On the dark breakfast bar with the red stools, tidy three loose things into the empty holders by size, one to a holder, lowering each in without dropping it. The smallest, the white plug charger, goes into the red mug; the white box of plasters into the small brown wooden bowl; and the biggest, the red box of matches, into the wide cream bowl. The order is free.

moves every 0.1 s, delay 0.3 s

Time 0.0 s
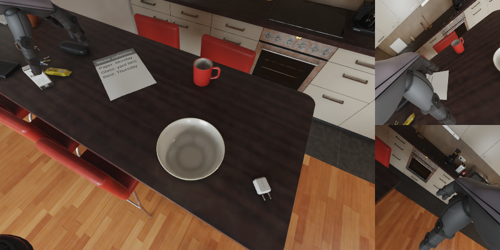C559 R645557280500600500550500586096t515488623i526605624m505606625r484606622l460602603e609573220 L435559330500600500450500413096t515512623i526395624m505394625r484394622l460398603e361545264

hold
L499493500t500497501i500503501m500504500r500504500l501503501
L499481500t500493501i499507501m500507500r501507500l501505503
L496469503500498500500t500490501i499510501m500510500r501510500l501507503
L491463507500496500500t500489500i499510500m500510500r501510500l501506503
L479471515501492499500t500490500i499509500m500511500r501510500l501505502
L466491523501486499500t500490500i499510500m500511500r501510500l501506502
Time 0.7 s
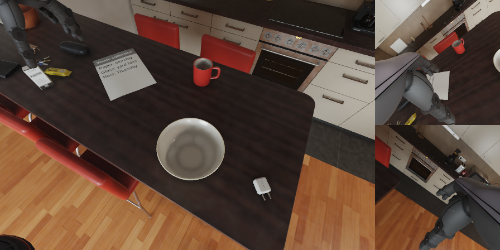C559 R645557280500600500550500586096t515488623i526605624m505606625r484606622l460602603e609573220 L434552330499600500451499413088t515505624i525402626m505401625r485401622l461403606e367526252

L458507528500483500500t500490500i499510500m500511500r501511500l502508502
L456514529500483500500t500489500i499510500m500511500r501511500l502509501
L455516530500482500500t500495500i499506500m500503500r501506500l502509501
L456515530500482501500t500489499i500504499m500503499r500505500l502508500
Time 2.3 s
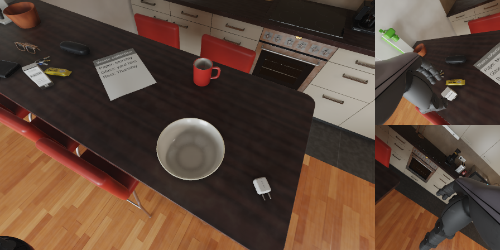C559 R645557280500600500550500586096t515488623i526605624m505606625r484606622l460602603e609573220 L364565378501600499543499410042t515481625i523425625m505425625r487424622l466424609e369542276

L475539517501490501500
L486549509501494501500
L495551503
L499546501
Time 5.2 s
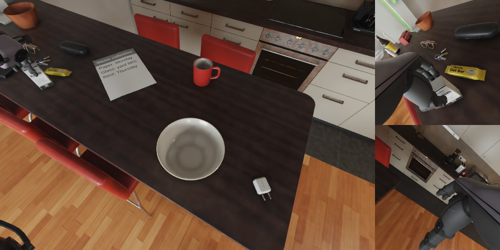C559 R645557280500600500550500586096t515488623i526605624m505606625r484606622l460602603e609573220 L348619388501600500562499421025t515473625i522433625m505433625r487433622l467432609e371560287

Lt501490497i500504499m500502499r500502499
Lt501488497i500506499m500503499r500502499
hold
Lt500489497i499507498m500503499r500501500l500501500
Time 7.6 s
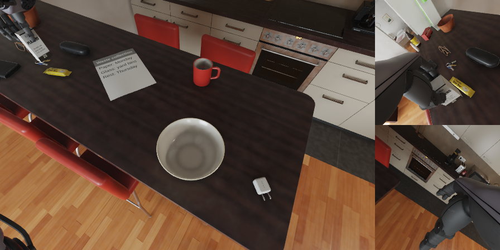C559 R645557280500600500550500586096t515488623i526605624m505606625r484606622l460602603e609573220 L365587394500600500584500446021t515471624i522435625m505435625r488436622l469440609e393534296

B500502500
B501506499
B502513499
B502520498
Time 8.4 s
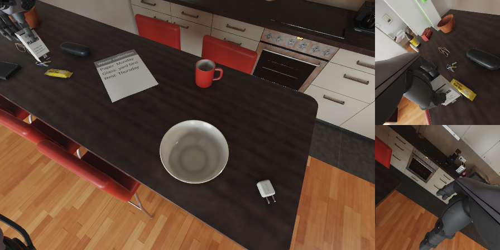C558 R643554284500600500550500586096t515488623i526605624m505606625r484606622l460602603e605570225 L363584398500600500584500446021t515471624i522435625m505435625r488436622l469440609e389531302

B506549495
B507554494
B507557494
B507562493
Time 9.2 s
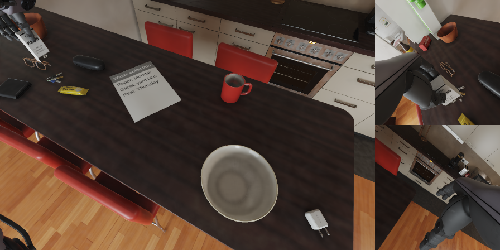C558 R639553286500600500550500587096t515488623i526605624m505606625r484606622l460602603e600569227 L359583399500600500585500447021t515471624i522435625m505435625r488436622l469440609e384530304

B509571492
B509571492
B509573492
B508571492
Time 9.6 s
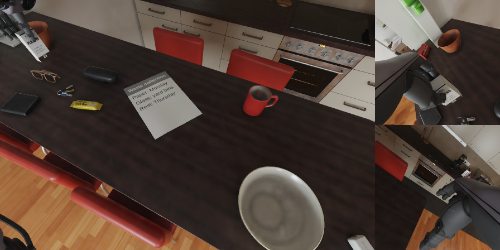C558 R638555286500600500550500587096t515488623i526605624m505606625r484606622l460602603e599571227 L358584399500600500585500447021t515471624i522435625m505435625r488436622l469440609e383532304

B508569493
B508567493
L500500500 B508565493
B508561493
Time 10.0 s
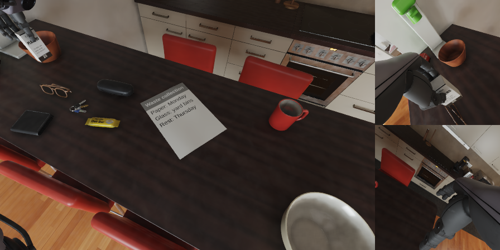C557 R636550288500600500550500586096t515488623i526605624m505606625r484606622l460602603e597566230 L356580402500600500584500446021t515471624i522435625m505435625r488436622l469440609e381527307

B508558493
B507554494
B506551495
B505546495
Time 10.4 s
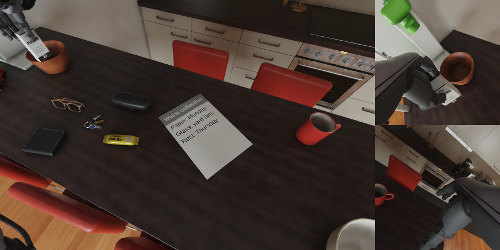C557 R634555285500600500551500586096t515488623i526605624m505606625r484606622l460602603e595571226 L354584400500600500584500446021t515471624i522435625m505435625r488436622l469440609e380532304

B505539496
B504534496
B503528497
B503521498
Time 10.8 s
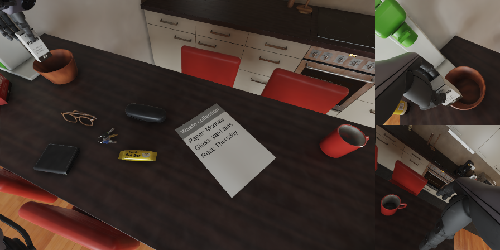C558 R640554283500600500549500587096t515488623i526605624m505606625r484606622l460602603e603570223 L359584392500600500585500448021t515471624i522435625m505435625r488436622l469440609e387531297

B502514498
B501508499
hold
hold
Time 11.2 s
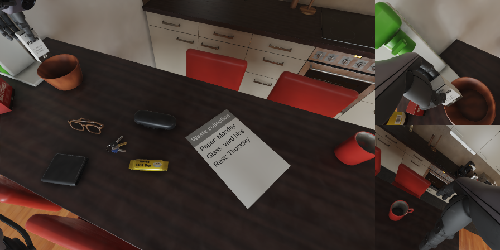C557 R641553287500600500549500587096t515488623i526605624m505606625r484606622l460602603e606569226 L360583396500600500585500448021t515471624i522435625m505435625r488436622l469440609e389530300

hold
hold
hold
L504511500
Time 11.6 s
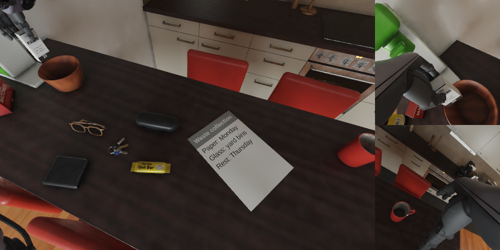C558 R643555282500600500550500587096t515488623i526605624m505606625r484606622l460602603e608572221 L363585394500600500585500447021t515471624i522435625m505435625r488436622l469440609e392532297

L508523501
L510534501
L510538501
L507539501
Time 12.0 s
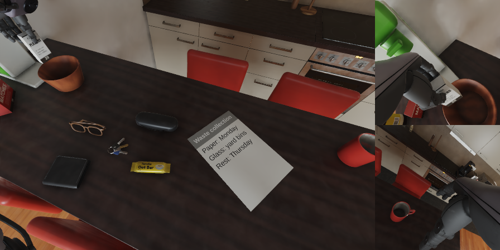C558 R643555282500600500550500587096t515488623i526605624m505606625r484606622l460602603e608572221 L365592394500600500585500447021t515471624i522435625m505435625r488436622l469440609e391533297

L503537501
L501532500
L500527500t500490498m500503499r500501500
L500519500
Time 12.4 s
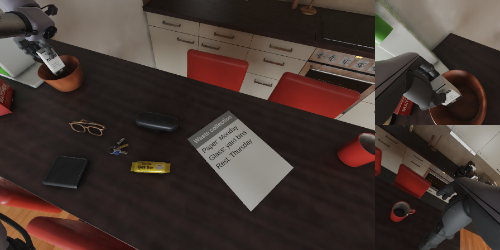C558 R643555282500600500550500587096t515488623i526605624m505606625r484606622l460602603e608571221 L368606394500600500585500447021t515471624i522435625m505435625r488436622l469440609e390539299

L500513500
L500507500
hold
hold
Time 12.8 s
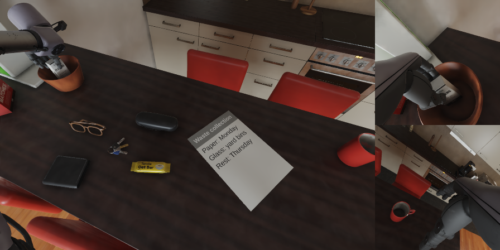C558 R643555282500600500550500587096t515488623i526605624m505606625r484606622l460602603e608571221 L368616394500600500585500447021t514471624i522435625m505435625r488436622l469440609e390542301

L500500500500499500500t501492498i500504499
L500500500500498500500t500497500i500501500m500501500r500501500
Lt500501500i500499500m500499500r500499500
Ll500499500
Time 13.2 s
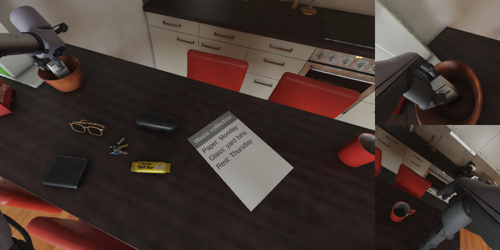C558 R643555282500600500550500587096t515488623i526605624m505606625r484606622l460602603e608572221 L368616394500600500585500447021t514471624i522435625m505435625r488436622l469440609e390542301

Lt500501500i500499500m500499500r500499500l500498500
Li500499500m500499500r500499500
Lt500503500i500497500m500497500r500497500l499497500
Lt501506500i501494500m500494500r499493500l498492500
Lm500495500l498491500
Lt501503500i500498500l498492500
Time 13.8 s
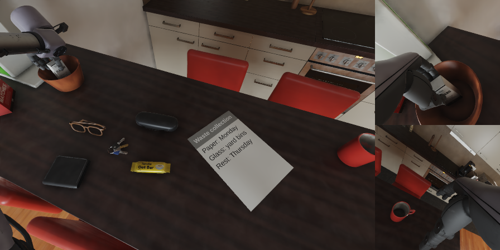C558 R643555282500600500550500587096t515488623i526605624m505606625r484606622l460602603e608572221 L368616394500600500586500448025t514473625i522433625m505434625r488434622l469438609e391542301

L500498500t500499500m500501500r500500499l499497500
L500489500t500502500i500498500m500497500r500498500l499496500
L500477500501499500500t500506500i501494500m500494500r499494500l499494500
L502467499502496499500t500510500i501491500m500490500r499491500l498492500
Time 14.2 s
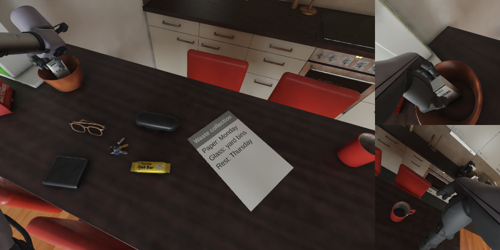C558 R643555282500600500550500587096t515488623i526605624m505606625r484606622l460602603e608571221 L368616394500600500586500448036t515479625i523428625m505428625r487428622l467428609e391542301

L504465498504493499500t500511500i501489500m500489500r499489500l498493500
L506476497506488499500t500511499i501489500m500489499r499489500l498492500
L507491496507485498500t500511500i501489500m500489500r499489500l498489499
L508498495508484498500t500509500i501492500m500492500r499492500l498491498
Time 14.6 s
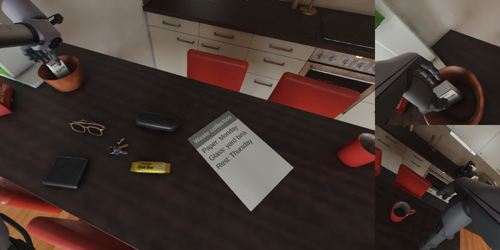C558 R643555282500600500550500587096t515488623i526605624m505606625r484606622l460602603e608572221 L368605394501600502588501452050t515485625i523421625m505421626r486421622l465421610e390537298

L508499495508484499500
L508500496508484498500
L508500496508483498500
L508500496508483498500
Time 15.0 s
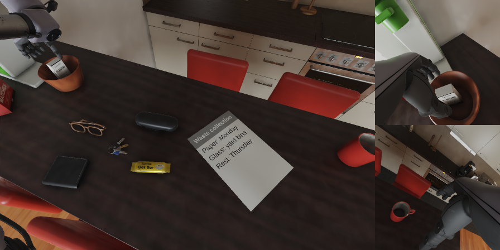C558 R643555282500600500550500587096t515488623i526605624m505606625r484606622l460602603e608571221 L371601393501599514596503473076t515498625i525408625m505408625r485408622l463409608e389535297

L509500496508485498500
L507500496506487499500
L506500497505488499500
L505500498505490499500
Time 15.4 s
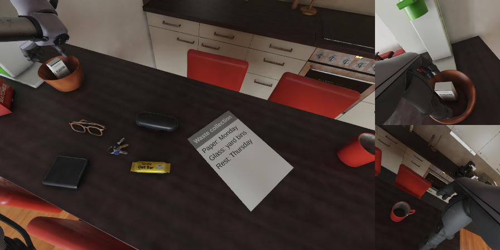C558 R643555282500600500550500587096t515488623i526605624m505606625r484606622l460602603e608571221 L375600391499596526600502498077t515500625i525408625m505407625r485407622l462408608e391534297

L504500498504493499500
hold
hold
L500500500
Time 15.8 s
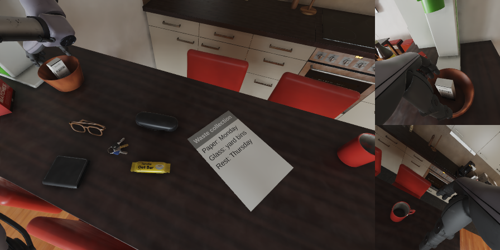C558 R643555282500600500550500587096t515488623i526605624m505606625r484606622l460602603e608572221 L377600390495594534599500514077t515500625i525408625m505407625r485407622l462408608e394532298

hold
B500500501
B500504510
B500512527
B500521544
B500526556
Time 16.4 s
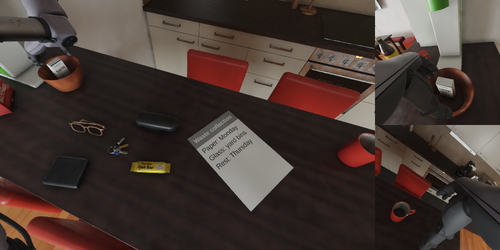C558 R643555282500600500549500587096t515488623i526605624m505606625r484606622l460602603e607571223 L377600390495594534599500516077t515500625i525408625m505407625r485407622l462408608e392532298

B499529561
B499527558
B500523549
B500515532
